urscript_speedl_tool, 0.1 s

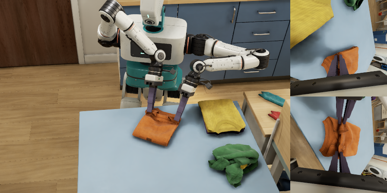R 45 1177 1248, -12 79 -60, -37 -59 -72, 7. L 171 1178 1192, -33 80 -50, -30 -59 -75, 7. Base. Camera 2037, 1 66 75, 100 -2 0

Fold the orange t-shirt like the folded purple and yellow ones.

speedl(in_tool([-0.004, 0.012, -0.004, 0.21, -0.03, 0.00]), a=5) # right
rq_move(183) # right
speedl(in_tool([-0.008, 0.008, 0.003, 0.20, -0.03, -0.03]), a=5) # left
rq_move(183) # left
set_base([0.000, 0.000, 0.00])
